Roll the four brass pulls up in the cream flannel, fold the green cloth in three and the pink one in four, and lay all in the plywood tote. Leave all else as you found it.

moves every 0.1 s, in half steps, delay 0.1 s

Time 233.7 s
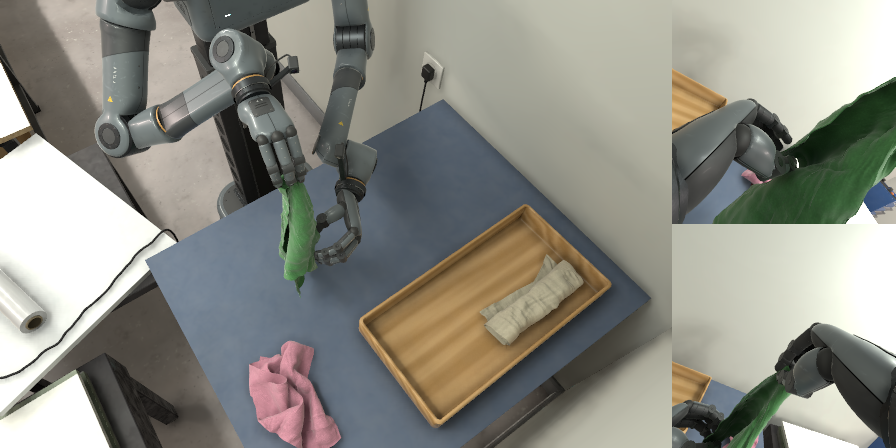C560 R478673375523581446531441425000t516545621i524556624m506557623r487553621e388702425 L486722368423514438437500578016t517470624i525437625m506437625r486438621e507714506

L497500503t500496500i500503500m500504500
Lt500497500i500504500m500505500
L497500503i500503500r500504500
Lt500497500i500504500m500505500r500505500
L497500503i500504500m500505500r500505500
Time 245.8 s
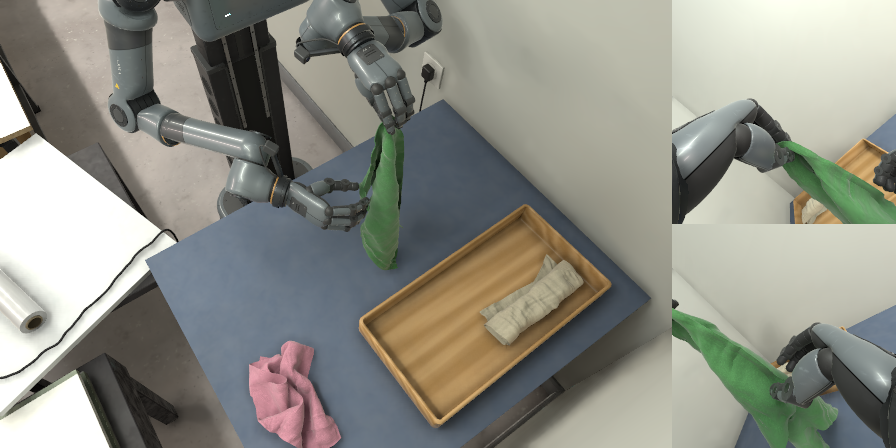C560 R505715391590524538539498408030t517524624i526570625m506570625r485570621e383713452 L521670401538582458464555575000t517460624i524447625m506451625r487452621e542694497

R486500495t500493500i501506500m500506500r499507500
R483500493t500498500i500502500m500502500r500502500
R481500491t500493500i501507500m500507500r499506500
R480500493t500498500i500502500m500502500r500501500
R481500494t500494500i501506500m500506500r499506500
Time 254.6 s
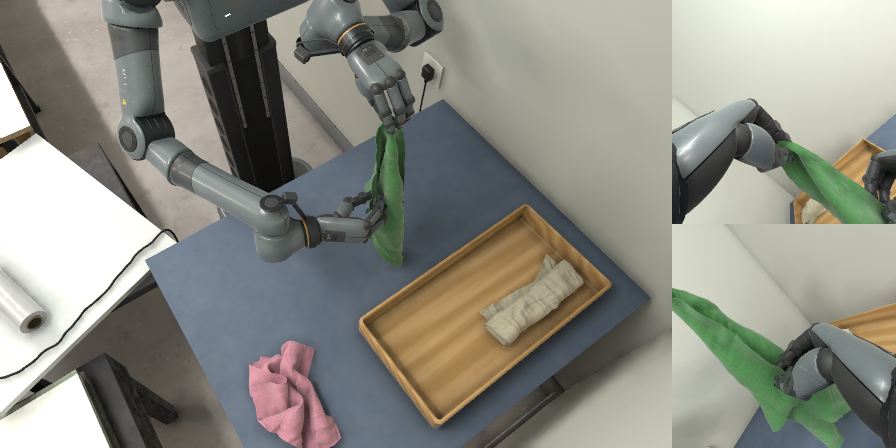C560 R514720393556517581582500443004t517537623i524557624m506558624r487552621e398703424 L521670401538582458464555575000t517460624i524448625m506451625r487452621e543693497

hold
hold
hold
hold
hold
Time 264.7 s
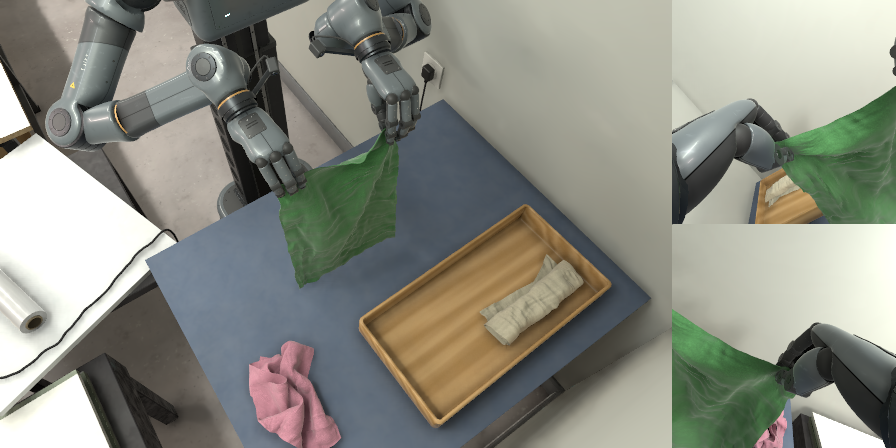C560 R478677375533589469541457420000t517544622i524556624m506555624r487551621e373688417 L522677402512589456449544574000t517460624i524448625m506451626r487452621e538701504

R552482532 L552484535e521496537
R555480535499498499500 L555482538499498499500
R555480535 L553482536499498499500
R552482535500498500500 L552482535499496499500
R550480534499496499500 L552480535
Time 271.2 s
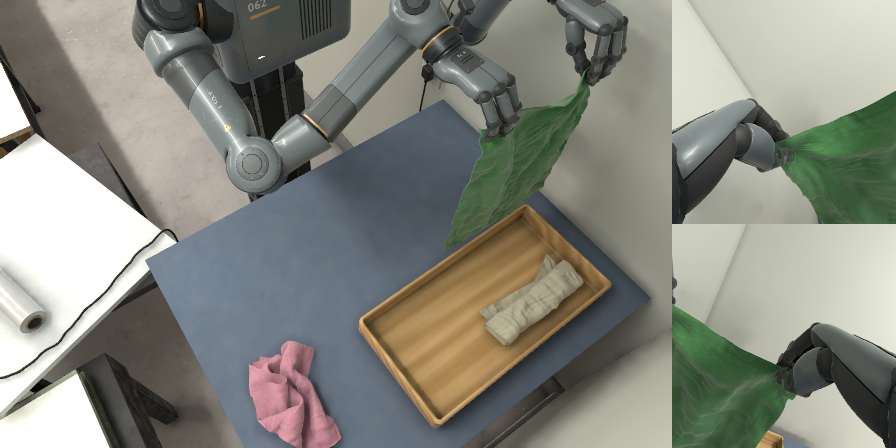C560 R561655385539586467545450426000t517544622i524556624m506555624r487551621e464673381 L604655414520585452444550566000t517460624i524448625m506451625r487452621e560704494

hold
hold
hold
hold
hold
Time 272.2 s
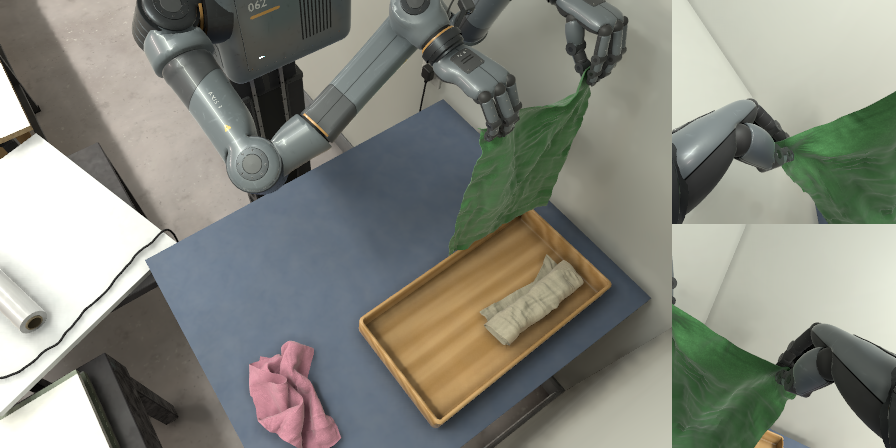C560 R561655385539586467545450426000t517544622i524556624m506555624r487551621e464673381 L604655414520585452444550566000t517460624i524448625m506451625r487452621e560704494

hold
hold
hold
hold
hold
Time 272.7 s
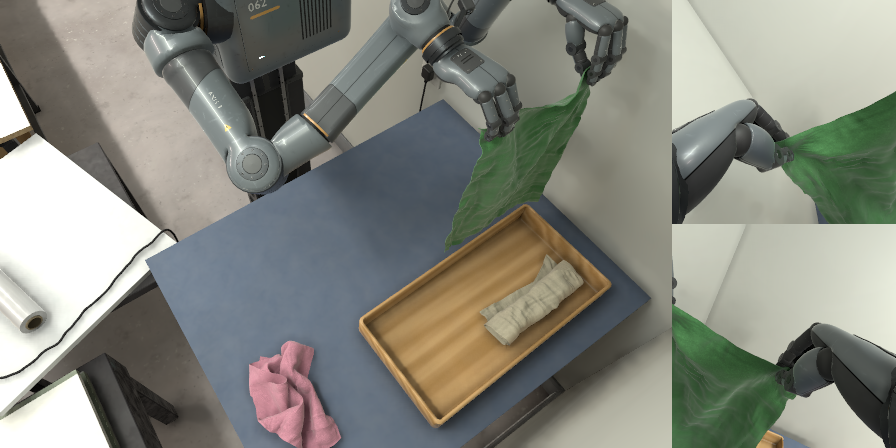C560 R561655385539586467545450426000t517544622i524556624m506555624r487551621e464673381 L604655414520585452444550566000t517460624i524448625m506451625r487452621e560704494

hold
hold
hold
hold
hold
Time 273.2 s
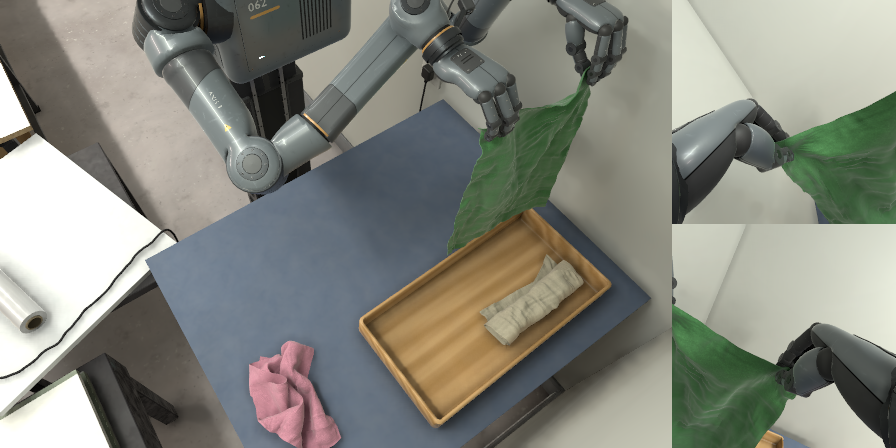C560 R561655385539586467545450426000t517544622i524556624m506555624r487551621e464673381 L604655414520585452444550566000t517460624i524448625m506451625r487452621e560704494

hold
hold
hold
hold
hold
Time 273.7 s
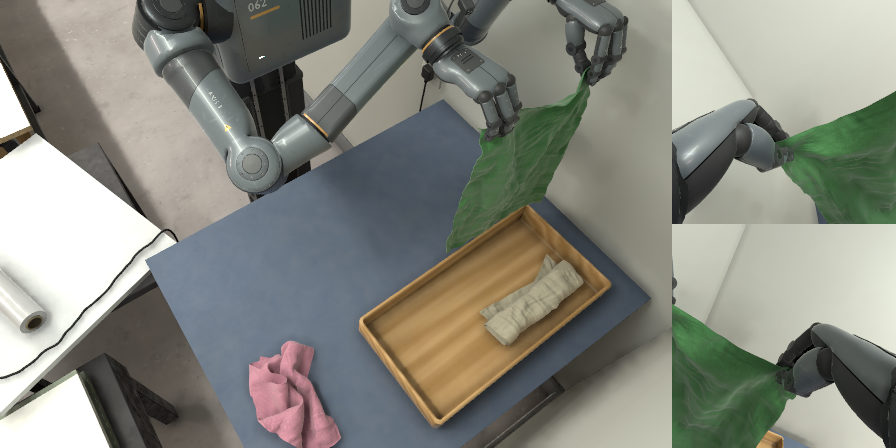C560 R561655385539586467545450426000t517544622i524556624m506555624r487551621e464673381 L604655414520585452444550566000t517460624i524448625m506451625r487452621e560704494

hold
hold
R499500499 L499502499
L499506499
R497500497 L499506499
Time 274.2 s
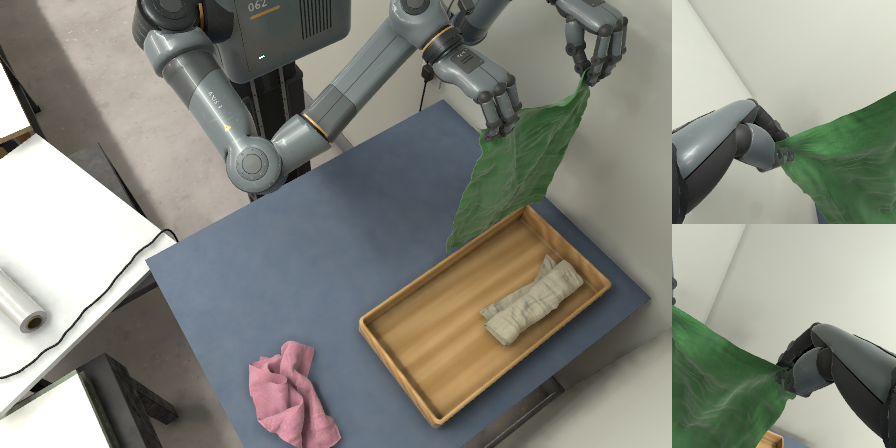C560 R561655385539586467545450426000t517544622i524556624m506555624r487551621e464673381 L604656414520585452444550566000t517460624i524448625m506451625r487452621e559704494

R497500497 L499506499
R497498497 L499506499
R497498497 L499506499
R499500499
hold
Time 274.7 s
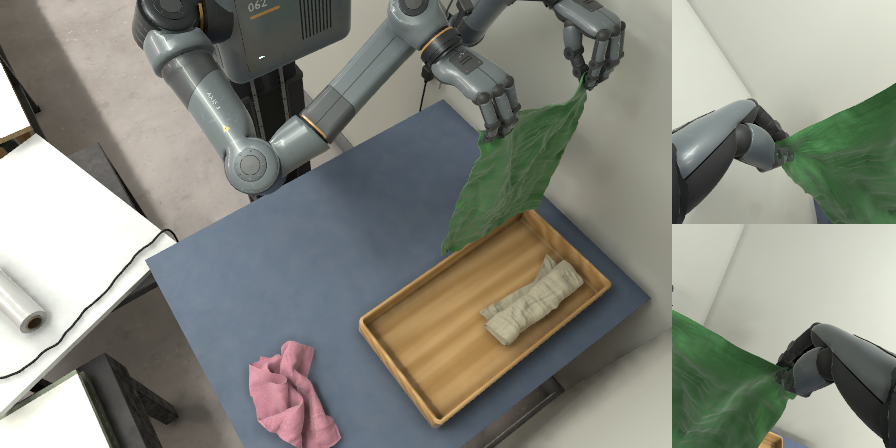C560 R560655384540586467545450426000t517544622i524556624m506555624r487551621e463673381 L603657413520585452444550566000t517460624i524448625m506451625r487452621e558705495

hold
R500500500
hold
R498500496
R497500495
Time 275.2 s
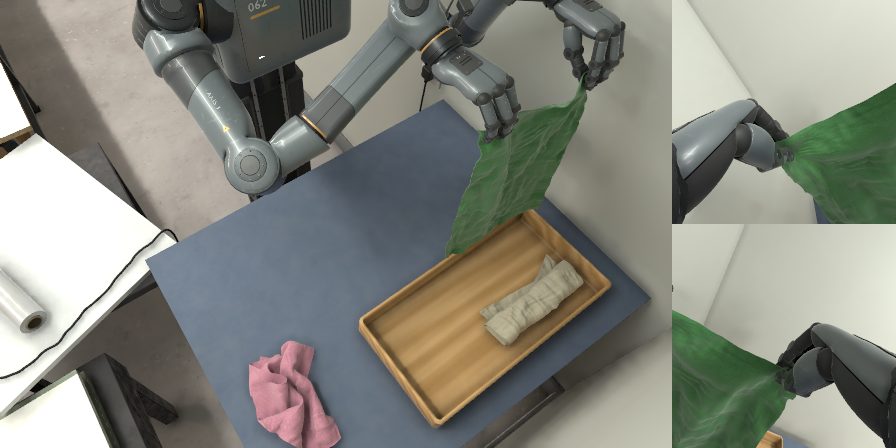C560 R560655384539586467545450426000t517544622i524556624m506555624r487551621e463674381 L603657413520585452444550566000t517460624i524448625m506451625r487452621e558705495

hold
R499500499
hold
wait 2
R500502500 L499504501
R500512500e500512500 L499514501e496516496
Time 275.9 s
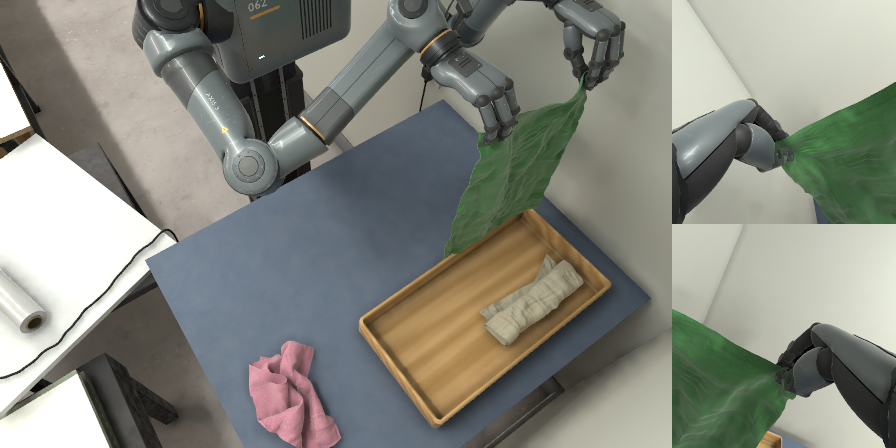C560 R560655384539586467545450426000t517544622i524556624m506555624r487551621e462674380 L603657413520585452444550566000t517460624i524448625m506451625r487452621e558705495

R500528500e500528500 L500526500e498530493
R500542500e499540499 L501540499e499540499
R500550500e497546500 L501552499e493546505
R500548500e497546500 L500550500e495546503
R500542500e500544500 L499542501e499542501
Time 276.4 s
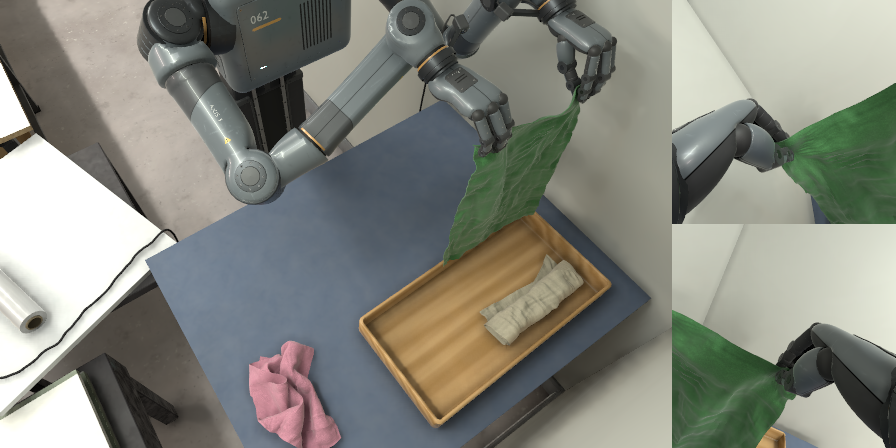C560 R560666384539586467545450426000t517544622i524556624m506555624r487551621e462685380 L603668413520585452444550566000t517460624i524448625m506451625r487452621e557716495

R497538500e500540500 L499538501e500540500
R497538500e500538500 L500538500e501538499
R500538500e500538500 L500538500e501538499
R500534500e503536500 L500534500e504536498
R500524500e506532500 L500524500e509532492
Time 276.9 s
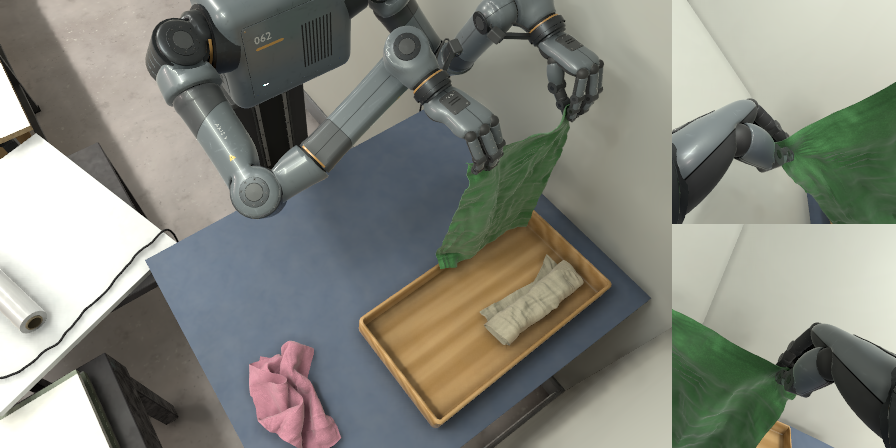C560 R560677383539586467545450426000t517544622i524556624m506555624r487551621e462695380 L603679413520585452444550566000t517460624i524448625m506451625r487452621e557727495

R500510500
hold
L497500500
hold
hold
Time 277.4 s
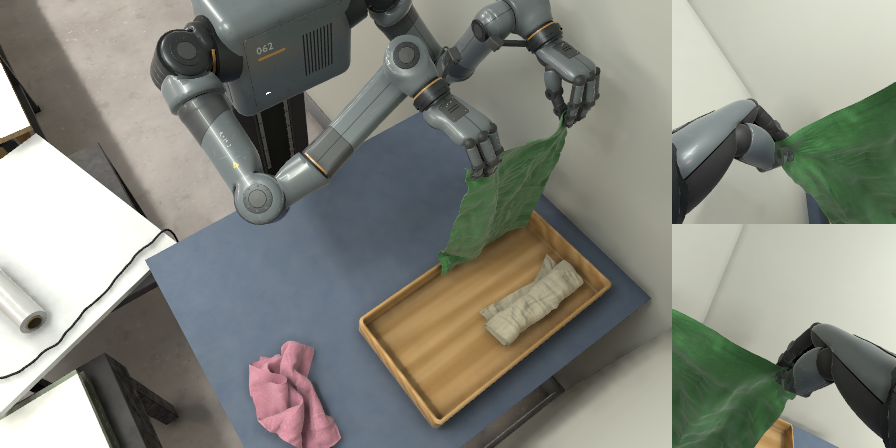C560 R560679383540586467545450426000t517544622i524556624m506555624r487551621e462697380 L603681413520585452444550566000t517460624i524448625m506451625r487452621e558729494

hold
hold
hold
hold
hold
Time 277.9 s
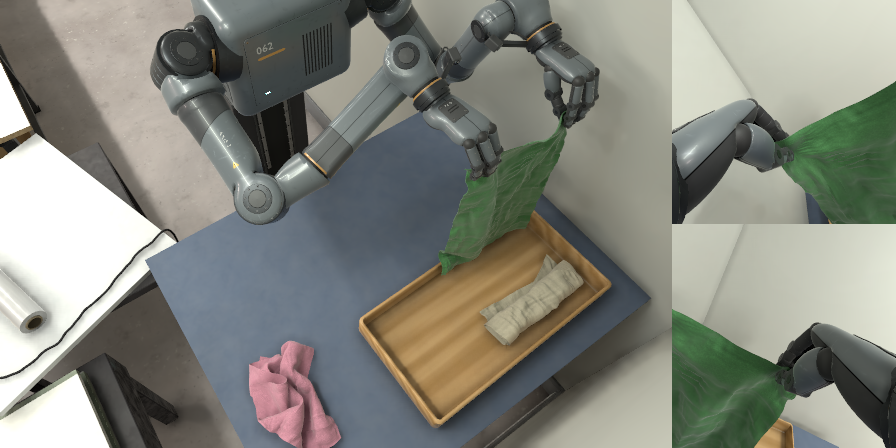C560 R560679383539586467545450426000t517544622i524556624m506555624r487551621e462697380 L603681413520585452444550566000t517460624i524448625m506451625r487452621e558729494

hold
hold
hold
hold
hold
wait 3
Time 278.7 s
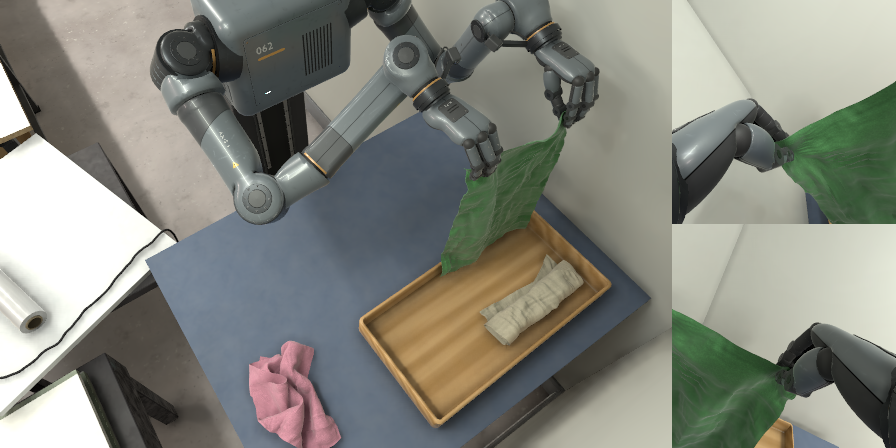C560 R560679383539586467545450426000t517544622i524556624m506555624r487551621e462697380 L603681413520585452444550566000t517460624i524448625m506451625r487452621e558729494

hold
hold
hold
hold
hold
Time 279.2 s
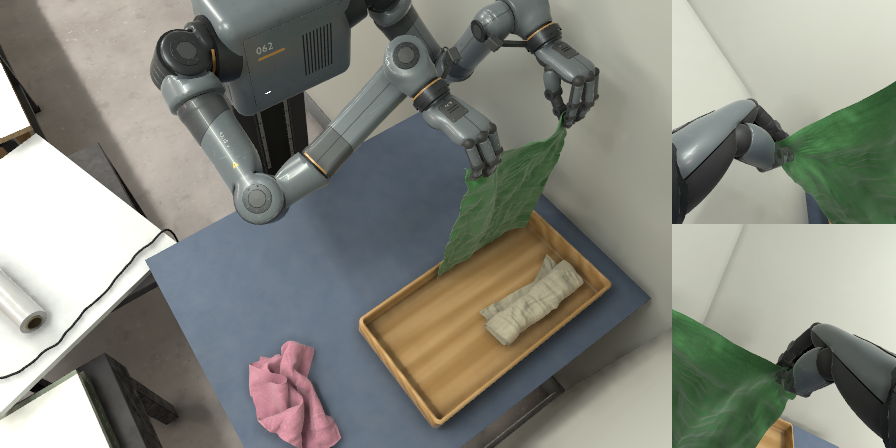C560 R560679383539586467545450426000t517544622i524556624m506555624r487551621e462697380 L603681413520585452444550566000t517460624i524448625m506451625r487452621e558729494

hold
hold
hold
hold
hold
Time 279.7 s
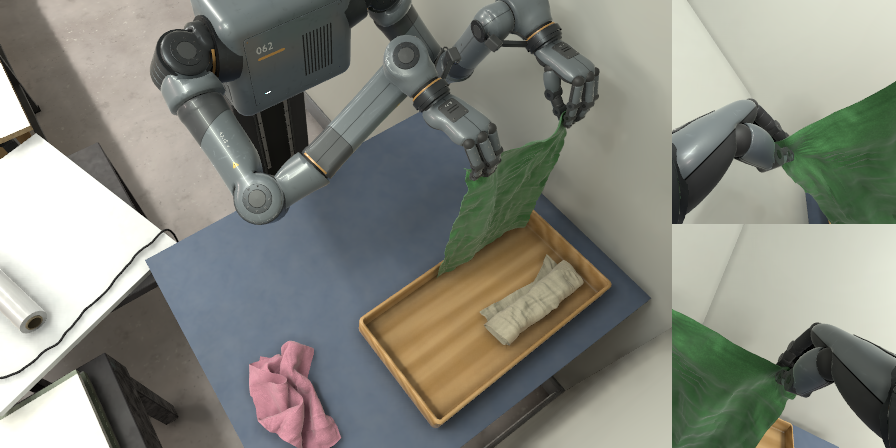C560 R560679383539586467545450426000t517544622i524556624m506555624r487551621e462697380 L603681413520585452444550566000t517460624i524448625m506451625r487452621e558729494

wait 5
R500506500501500501500 L500506500501500501500
R501514499 L501514499
R504522496503500503500 L502522494503500503500
R505526491504498504500 L505526491504500504500
R508526488504498504500 L509528490506500502500
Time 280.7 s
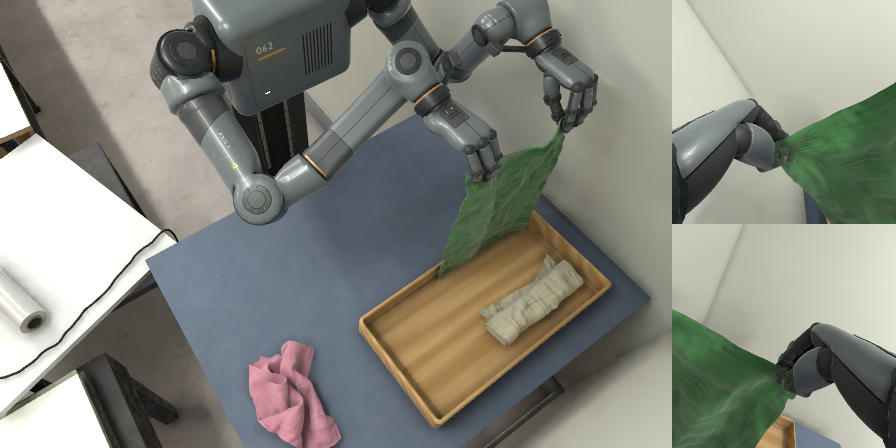C560 R561683383538587469547453425000t517544622i524556624m506555624r487551621e461699381 L604686412518587454443547567000t517460624i524448625m506451625r487452621e557729495

R510526485506500502500 L509526487507500504500
R512524484506500502500 L512522484506500505500
R513520482504498504500 L514522481504502504500
R514520478506498505500 L514520478506502502500
R514520478507500504500 L514520478506500502500
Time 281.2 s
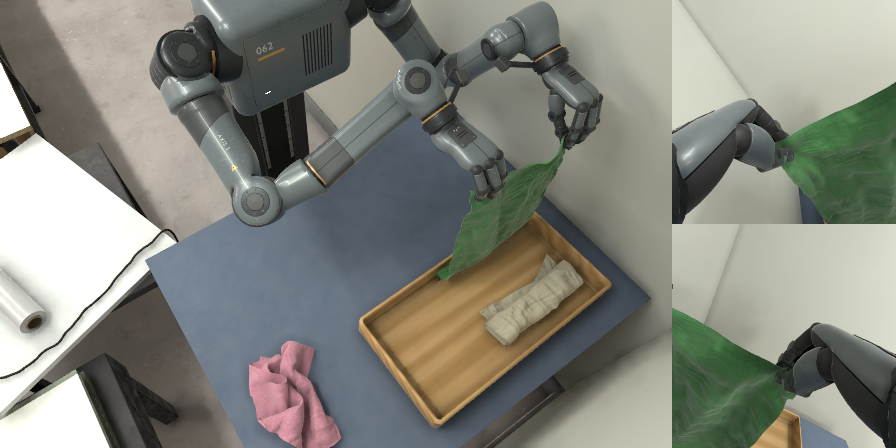C560 R564690378535590474549459423000t517544622i524556624m506555624r487551621e461701381 L607692408514590459442541570000t517460624i524448625m506451625r487452621e558729493

R516522479506500502500 L516520479504500504500
R514522481504498504500 L514522481504500504500
R514520481504498504500e498494496 L514520481504502504500
R513520479504500504500 L513520479504502504500
R513520479504500504500 L513522479506500502500
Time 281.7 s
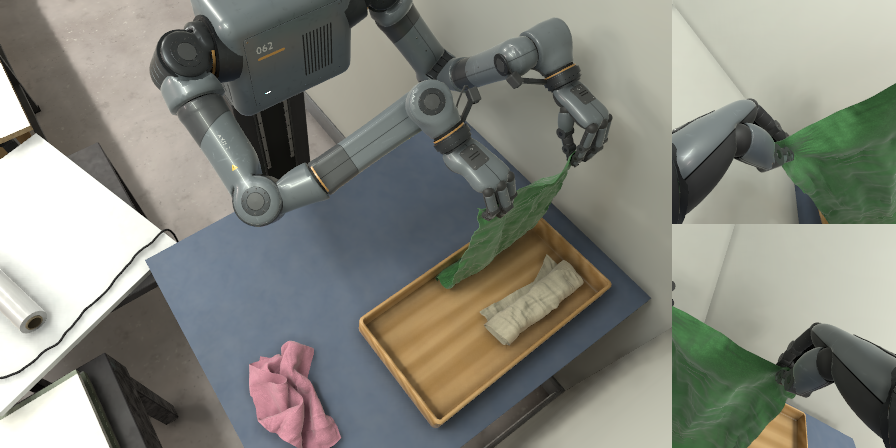C560 R568696372531593479551465422000t517544622i524556624m506555624r487551621e461700381 L611698402510592463441535573000t517459624i524448625m506451626r487452621e560727490

R514520481506498502500 L514522481506500502500
R514522481506498502500 L513520482504500504500
R512522481504500504500 L513522482504500504500
R512518484503500503500e504492496 L513520482504502504500
R510516485503500503500e501486490 L510516485503502503500
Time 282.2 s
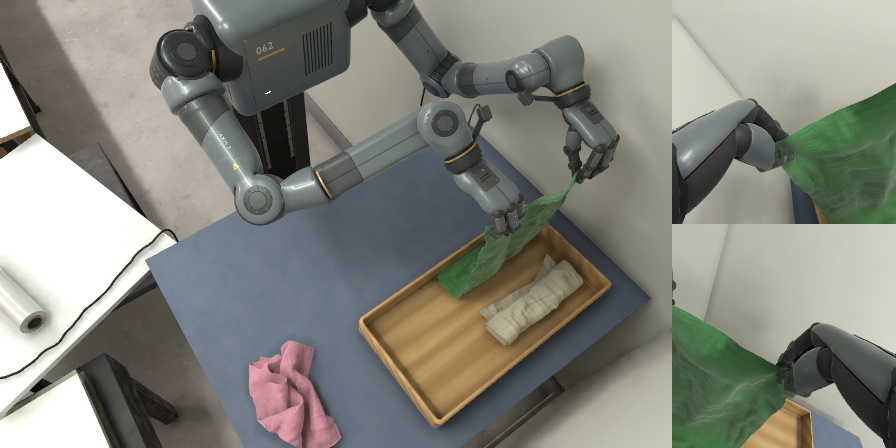C560 R572702367528595484553470421000t517544622i524556624m506555624r487551621e462699381 L615705397506595468440529575000t517459624i524448625m506451626r487452621e562725487

R508514485503500503500e498484490 L508512488503500500500
R505508491e498488493 L505508491503500500500
R503504497e498494496 L501504496
R500500500501500501500e500496497
hold
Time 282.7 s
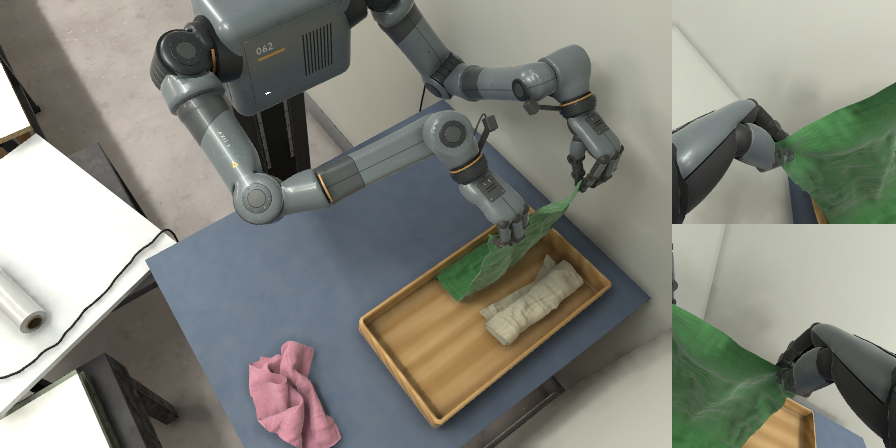C560 R573704365527595486554473420000t517544622i524556624m506555624r487551621e462696380 L617707395506595470440528575000t517459624i524448625m506451626r487452621e562725486

hold
hold
hold
hold
hold
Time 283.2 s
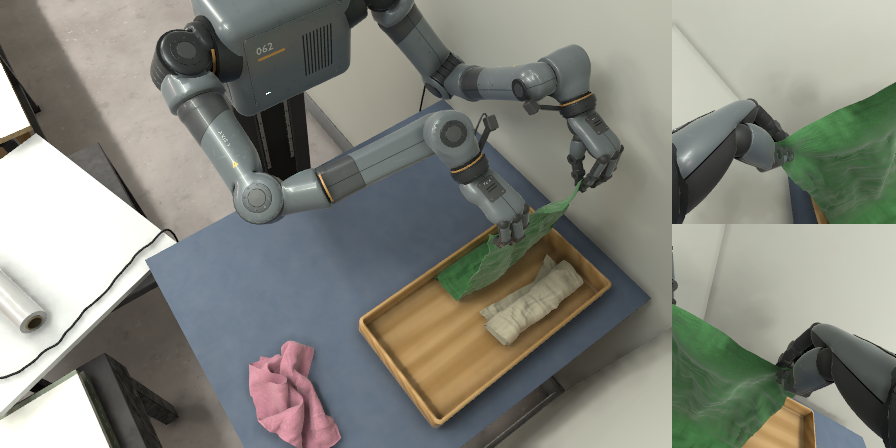C560 R573704365527595486554473420000t517544622i524556624m506555624r487551621e462696380 L617707395506595470440528575000t517459624i524448625m506451626r487452621e562725486

hold
hold
hold
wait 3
R501504496 L503504497501500501500
R505510491 L507508493
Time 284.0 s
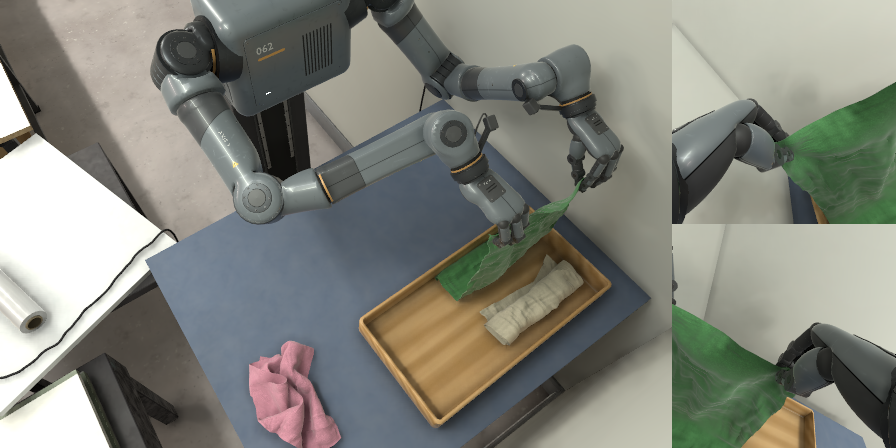C560 R573704365527595486554473420000t517544622i524556624m506555624r487551621e462696380 L617707395506595470440527575000t517459624i524448625m506451626r487452621e562725486

R509516487501500501500 L509514487501500501500
R512520481504498501500 L513520482503500503500
R512520481504498501500 L514522481503500503500
R512520481503500503500 L515520484503500503500
R512520481503500503500 L513520485503500503500
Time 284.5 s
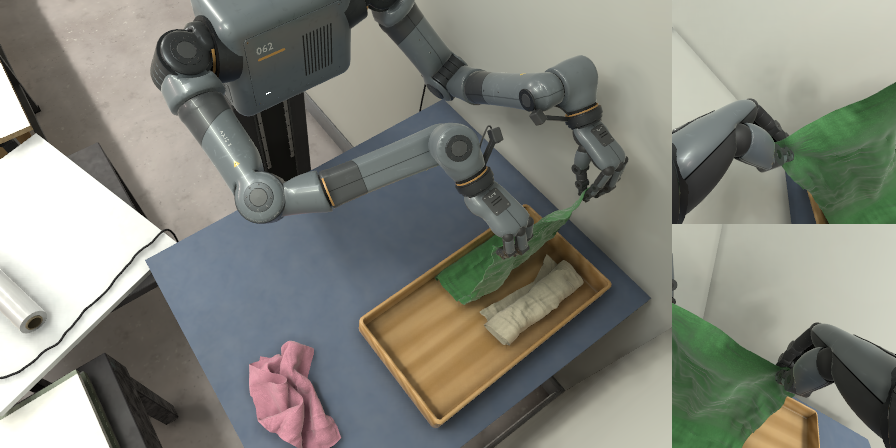C560 R576709361526596488555475420000t517544622i524556624m506555624r487551621e463696380 L620711391504596472440525576000t517459624i524448625m506450626r487452621e563724484

R512520484e504486496 L515520484
R510518482501500501500e502480491 L512518484501502501500
R507516483501500501500e502484494 L510516485503502503500
R506512487503500500500e503492497 L508512488
R505510491 L507508493
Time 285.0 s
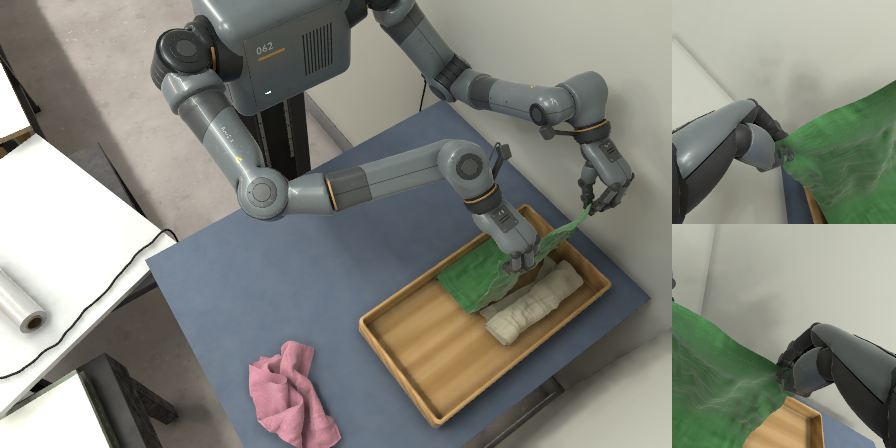C560 R579715356524597490555478419000t517544622i524556624m506555624r487551621e465693380 L624717387501597475440521577000t517459624i524448625m506450626r487452621e564722480

hold
hold
hold
hold
hold
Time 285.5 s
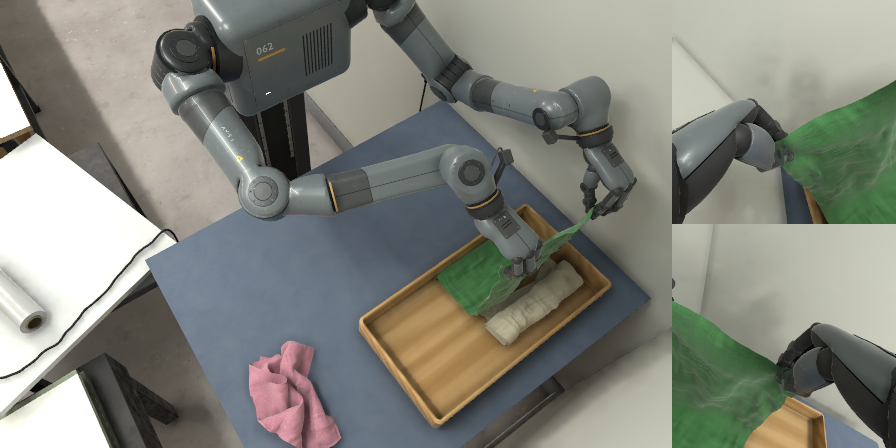C560 R579715355524597491555479419000t517544622i524556624m506555624r487551621e465693380 L624718386501597475440521577000t517459624i524448625m506450626r487452621e564722480

R496506504501500501500 L496506504
R492512509 L492512509501500501500
R490518515 L490516515
R487522518501498501500 L487522518
R486524519 L486524519501500501500
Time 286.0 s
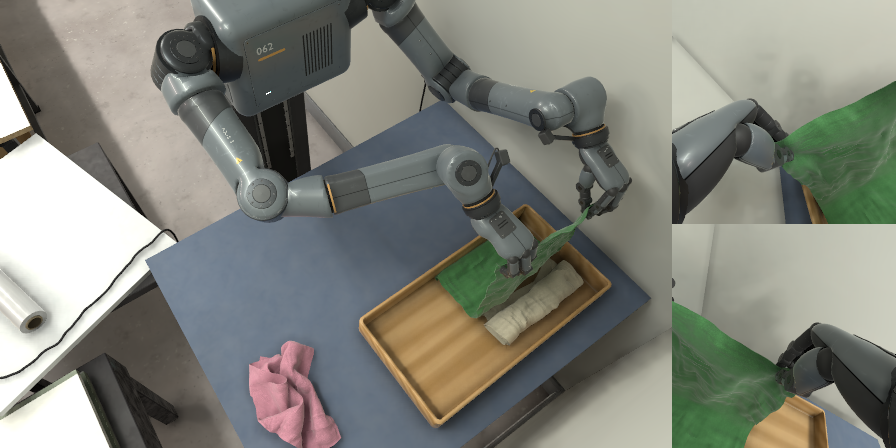C560 R578719358523597492555480419000t517544621i524556624m506555624r487551621e463696380 L622721388500597475440520577000t517459624i524448625m506450626r487452621e562724483

R484526521501500501500 L486526522
R484524518 L486524522501500501500
R486524519501500501500 L486524519
R484524521 L486524519503500500500
R484526521501500501500 L486524519
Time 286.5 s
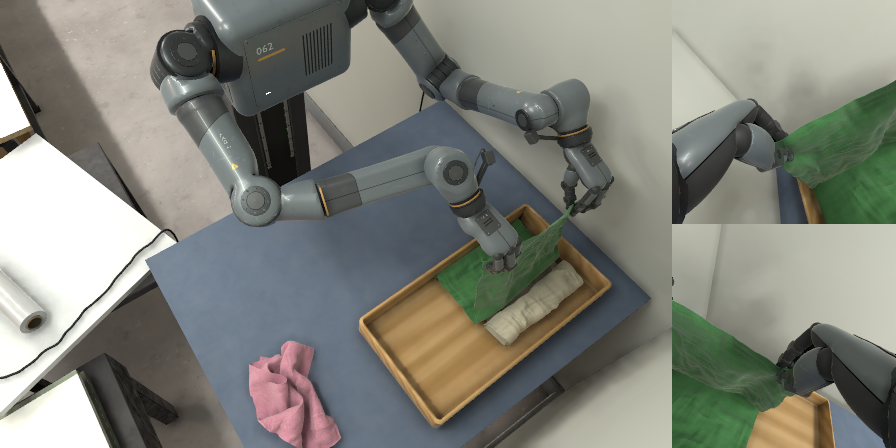C560 R573726363522597493556481419000t517544621i524556624m506555624r487551621e459701380 L618728394500597476440519577000t517459624i524448625m506450626r487452621e558728489

R486526519 L486526519501500501500
R486524519501500501500 L484526521
R486524519501500501500 L486524522501500501500
R486526519503500503500e487508499 L486524519
R486524519 L486524519501502501500
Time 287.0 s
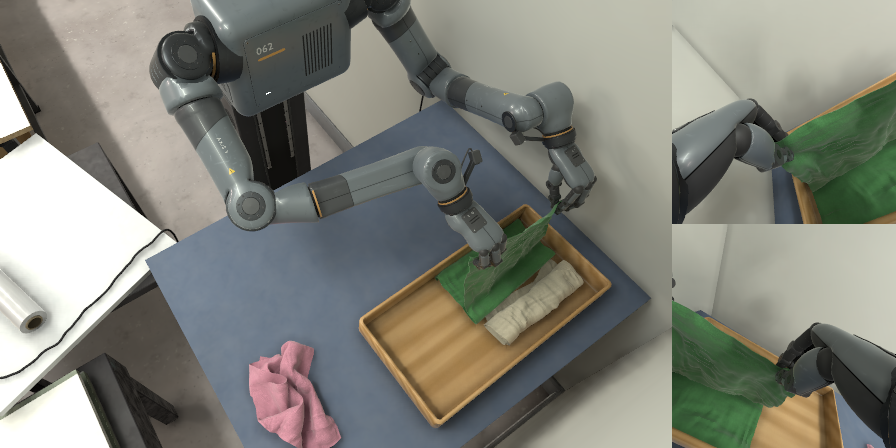C560 R569733369521598494556483419000t517544621i524556624m506555624r487551621e456705381 L614735400499598478439517578000t517459624i524448625m506450626r487452621e553732495

R484524518 L486526519503502503500
R484524518501498501500 L487524521
R486524519 L486524519
R484526521501500501500 L486524519501500501500
R484524521501500501500 L486524519
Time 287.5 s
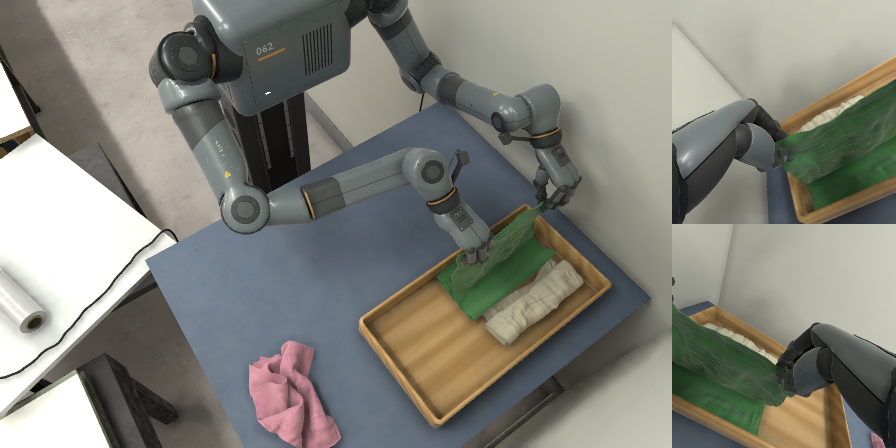C560 R565740374520598496557485419000t517544621i524556624m506555624r487551621e452709382 L610742405498598479440515578000t517459624i524448625m506450626r487452621e548734501

R486524519 L486526522501500501500
R486524519501500501500 L486524519
R487522518 L487522518501500501500
R488520516501500501500 L488520516
R492516512 L491516513
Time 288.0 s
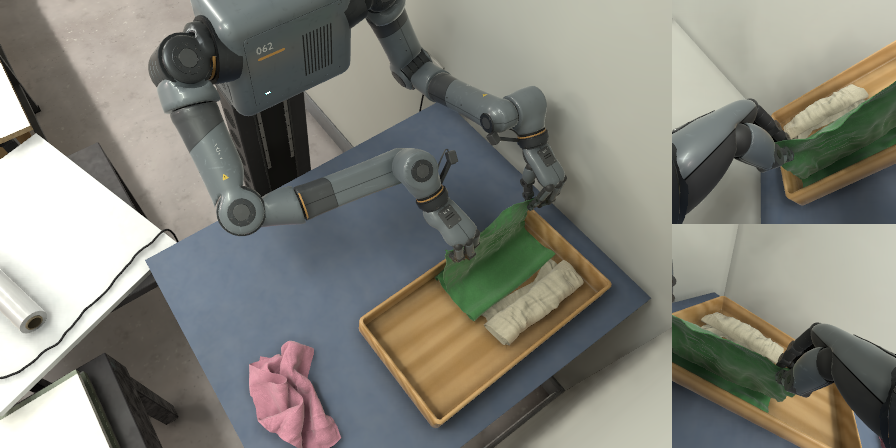C560 R561746379519598497557486419000t517544621i524556624m506555624r487551621e449713384 L606748411497598480440514579000t517459624i524448625m506450626r487452621e543736507

R493512507 L495512509
R496506504 L496506504
hold
hold
hold
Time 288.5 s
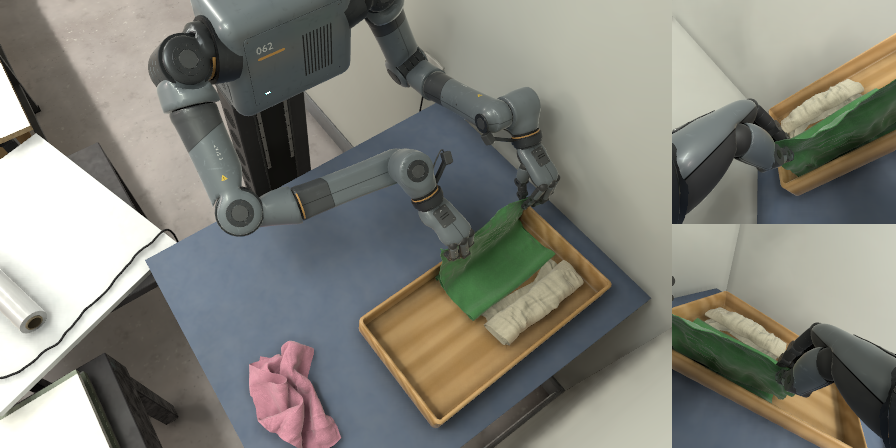C560 R560748381519598497557486419000t517544621i524556624m506555624r487551621e448714384 L605751412497598481440514579000t517459624i524448625m506450626r487452621e542736508

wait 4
R501504496501500501500 L504504496503500500500
R505510491506500502500 L508510491506500502500
R510516485509498502500 L512516487506502505500
R512520481509498502500 L513520482506502505500
R513522479509498502500 L514522481509502505500
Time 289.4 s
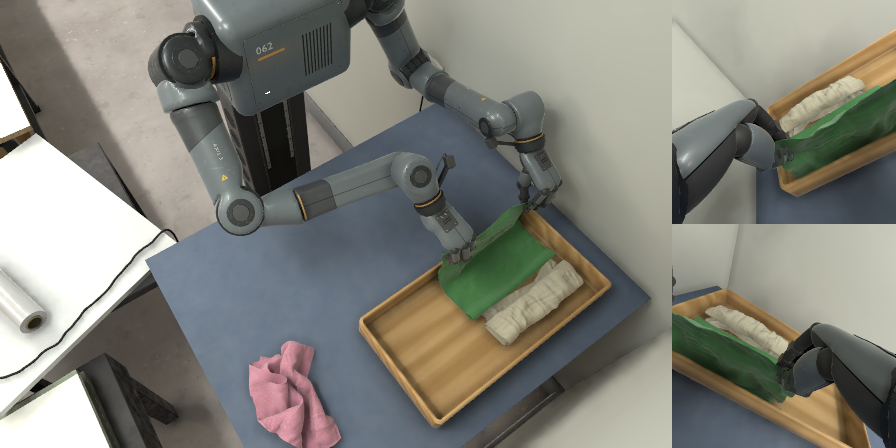C560 R561750379518598501558490419000t517544621i524556624m506555624r487551621e449714384 L607753411495599484440510579000t517459624i524448625m506450626r487452621e544736506

R512520481511498502500e510492498 L514520481509502505500
R512520481511498502500e511490497 L516520482509502505500
R513522479510498504500 L515522484509500505500
R513522479510498504500 L513522482509500505500
R512520481510498501500 L514520481507502507500
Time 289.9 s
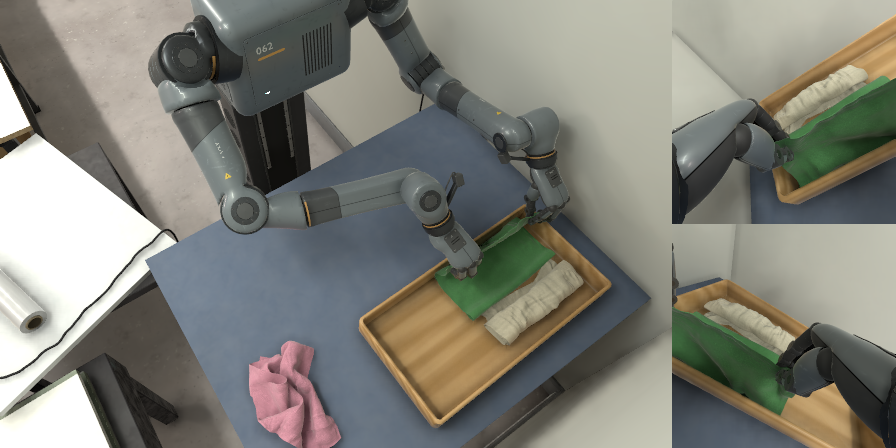C560 R565757374515598511559500420000t517544621i524556624m506555624r487551621e452712384 L611759406489599492441500581000t517459624i524448625m506450626r487452621e550733499

R512518484510498501500 L515518484506502505500
R509516484509500502500 L512516487506500502500
R506512487506500502500 L509514490506500502500
R505510491 L507508493
L504504496501500501500
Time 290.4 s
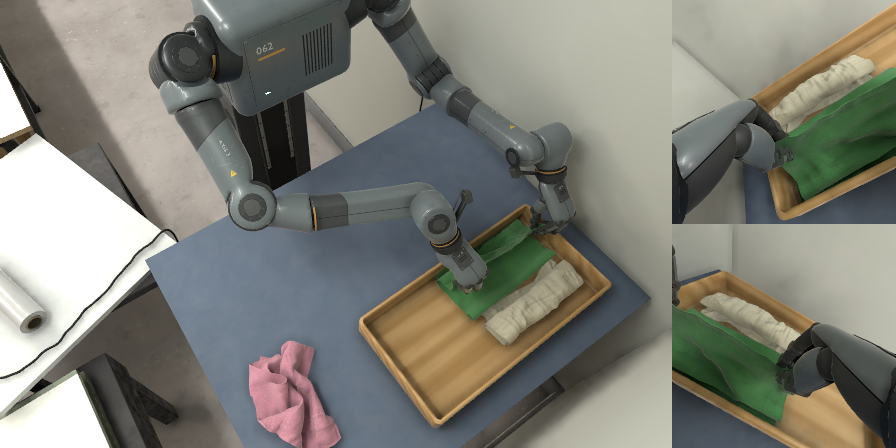C560 R568762369512597520560508421000t517545621i524556624m506555624r487551621e456710385 L614764402484599499442492581000t517459624i524448625m506450626r487452621e555731491

R500500500500500500500
hold
R499500499 L499500501
hold
hold
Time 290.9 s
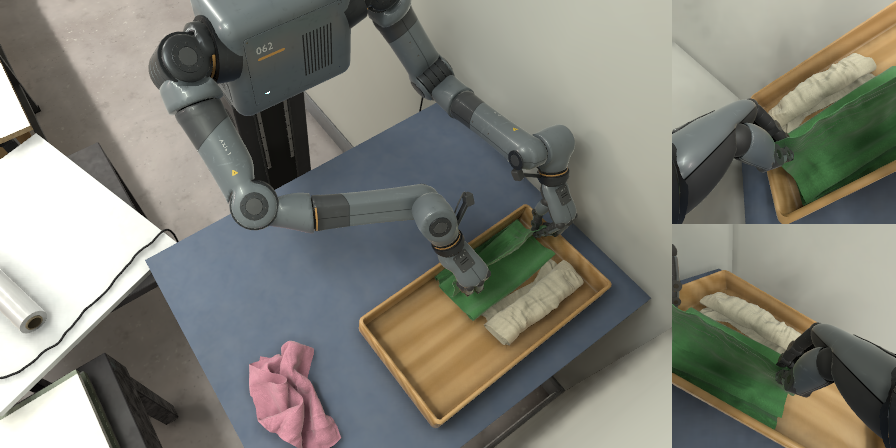C560 R568762369512597520560508421000t517545621i524556624m506555624r487551621e456710385 L615765401484599499442491581000t517459624i524448625m506450626r487452621e555730491

R503504497501500501500 L501502496
R507508493 L504506493503502500500
R509512487503500500500 L506512490504502501500
R512516484504498501500 L509514487
R512518484 L510514485503500500500
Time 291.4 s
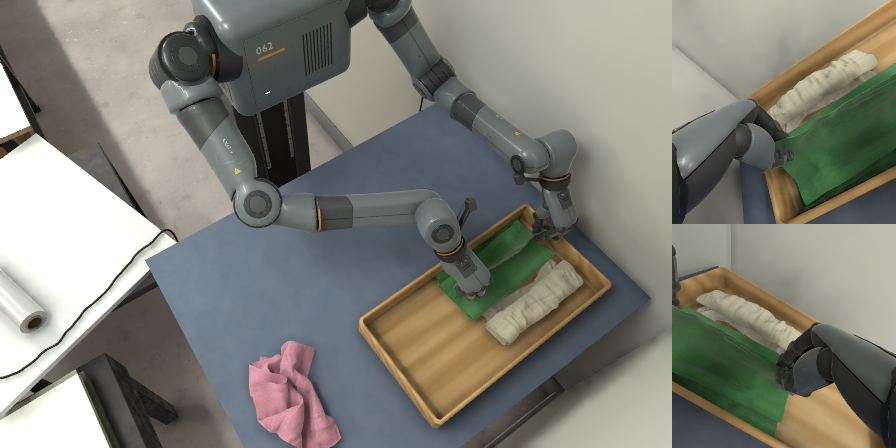C560 R569765367512597522560510421000t517545621i524556624m506555624r487551621e458710386 L616766399483599501443489581000t517459624i524448625m506450626r487452621e556730489

R512518484501500501500 L509514487504500501500
R512520484503500503500 L509514487504500501500t503477490i499517493m500509495
R513518482503498503500 L510518485504500501500t502484494i499512495m500507496
R513518482503500503500 L512518487504500501500t501488496i499510497m500506497
R513518482503500503500 L512516487t502485495i499512496
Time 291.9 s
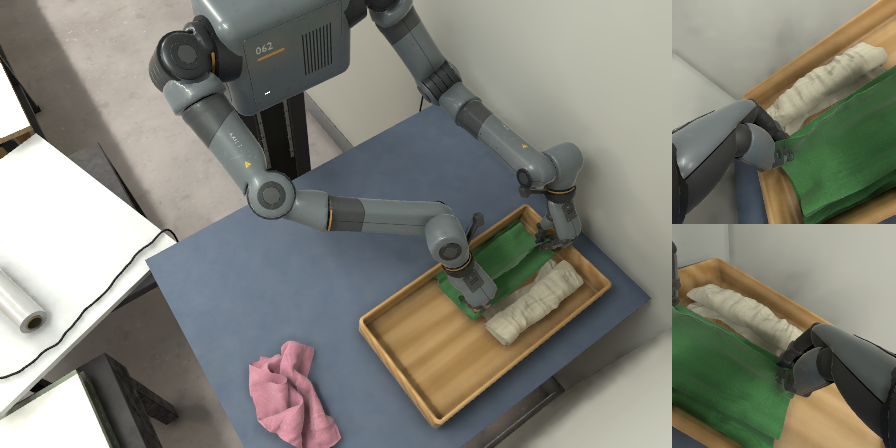C560 R573770362509596525561514422000t517545621i524556624m506555624r487551621e465707389 L618771395482598505443485581000t517459624i524447625m506450626r487453621e558727483

R513516485 L511514488503500500500t502482493i499513495m500507496
R512516487501500501500 L509512490504502501500t502480492i499515494m500508496
R508512488 L507510493t503476490i499516493m500509495
R504508493 L507508495t503474489i499517493m500510495
R501504496500500500500 L504506498t504472487i499518492m500510494
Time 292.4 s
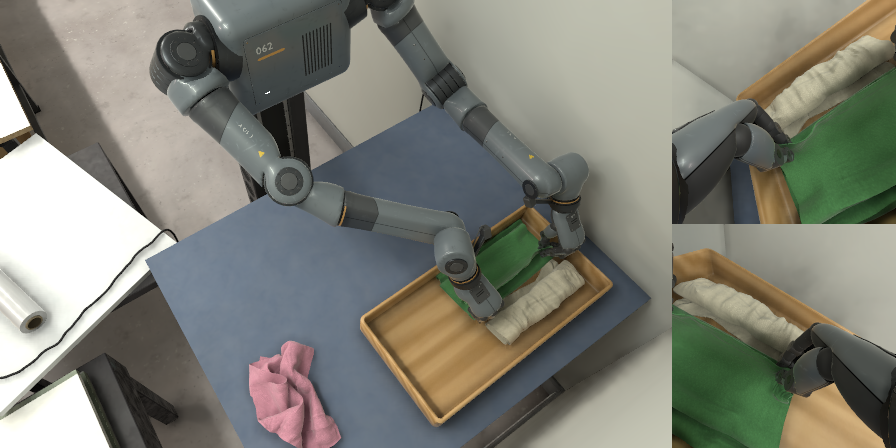C560 R575774359508596527561517423000t517545621i524556624m506555624r487551621e473703394 L620774392482598508444483581000t517460624i524449625m506451626r487453621e560724478

hold
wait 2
Lt504473488
R500500500 L500500500t503474488
Rt502512495i499490496m500496498r500502500 Lt502481492i499512495m500506496r500497500
R503500500t500498500i500498499m500501500r499506500e504490496 L501500499501498501500t501493498i500504498m500500498r500495500
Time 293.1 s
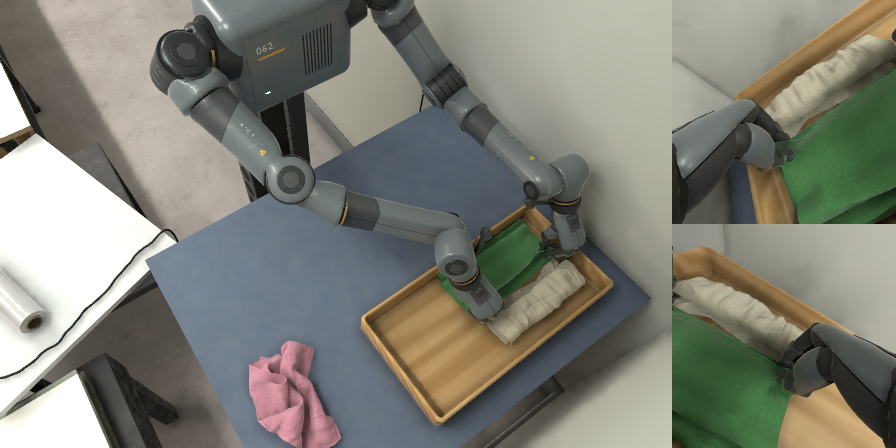C560 R576775359508596527561517423000t517545621i524556624m506555624r487551621e474703395 L621774392482598508444483581000t517459624i524448625m506450626r487452621e560724477

R504500498t500490502i500504500m500505501r499509500e508486497 L504500498t500506500i501493500m500490500r499490500
R504498496t500489502e510488501 L507498495t500502500i500499499m500496499r500495500
R505500494t500486502i501507500m500507501r499507500e512488505 L505498494t500508500i501494498m500493498r499491501
R507498493t500494501i500503501m500503500r500503500e515486508 L505498494499500499500t500503500i500498499m500498499r500495500
R507496493499500499500t500495500i500504500m500504500r500504500e512488505 L508498491497498497500t500508500i501493500m500493500r499489500
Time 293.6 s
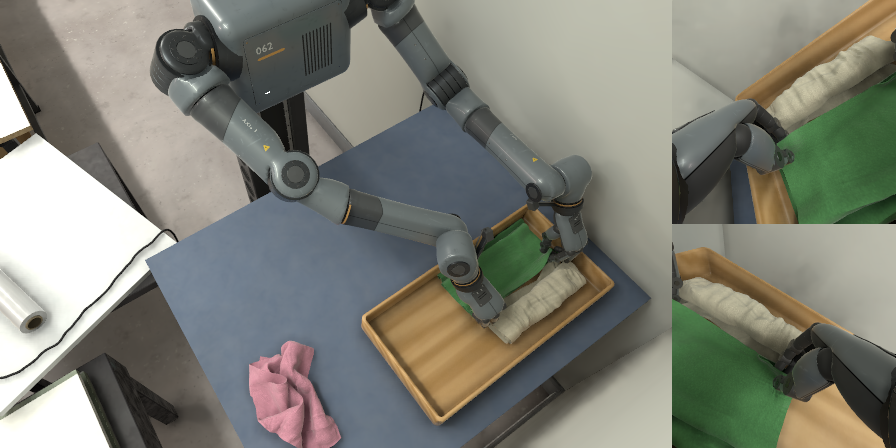C560 R577775357508596527561517423013t517532624i525561624m506561625r486561621e477699395 L622774391481598508443482580004t517464623i524443624m506442624r486442621e561723476

R506494490497500497500r500503500e507490504 L508494488496498499500t500504500i500497501m500497501r499493499
R506492490496500499500t500498500i500503500m500503500r500503500e504490504 L505492488496500499500t500506500i501494500m500494500r499490499
R507492493496502499500m500502500r500503500e501492499 L506492490497500497500t500503500i500497500m500498500r499494500
R505490494494502498500t500499500e497496492 L504492493496500496500t500503500i500496500m500497500r500498500
R502490494494500498500t500499500i500501500m500501500e492496488 L502490494496500496500t500502500m500498500r500502501
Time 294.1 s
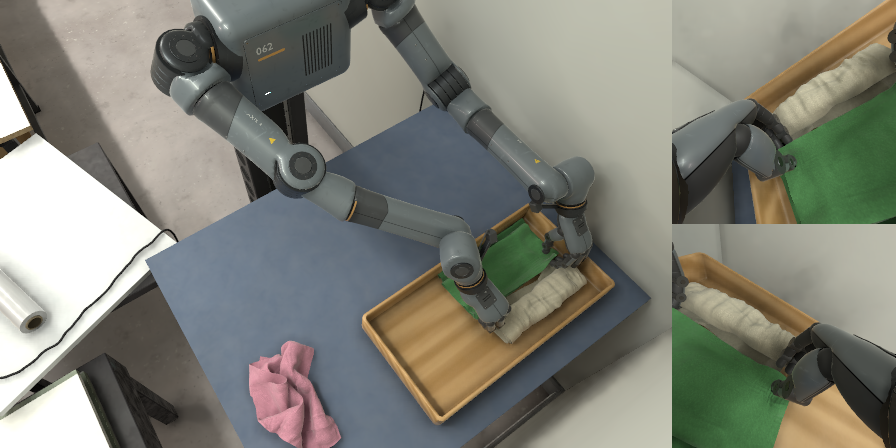C560 R579773355510597524561513422020t517528624i525565625m506565625r486565621e478697395 L624773388484599505442486581018t517470623i525436624m506436624r485431620e561722474

R500490497496500499500 L501488496497498497500r500503501
R500488497496502499500 L501486496496498499500
R500492500 L501490496496500499500
R500494500499500499500 L501494499
hold
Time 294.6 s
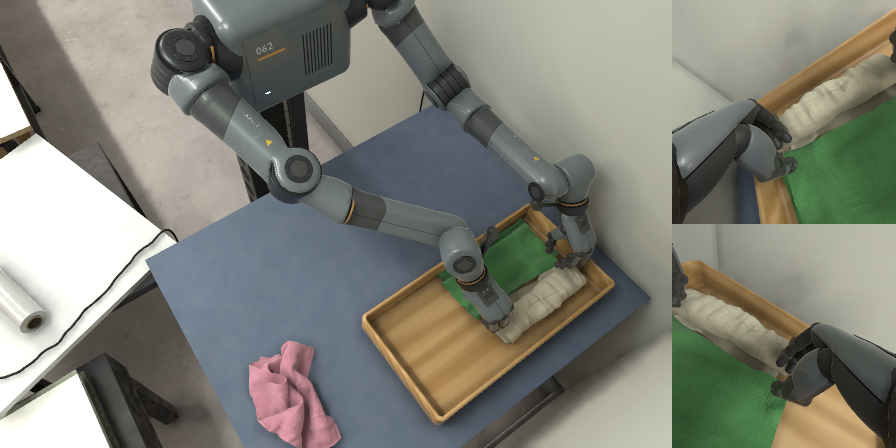C560 R579770354511597520560510421021t517528624i525566625m506566625r486566621e476697392 L624770387486599501442490581021t517472623i525434625m506434624r486433621e561723475

hold
R500498500 Lt500501500
R499492501497500500500 L497492500497500497500
R497482500494502498500t500499500i500501500m500501500r500501500 L497480500496500496500i500499500m500499500
R495472503493502496500 L494470500495498493500
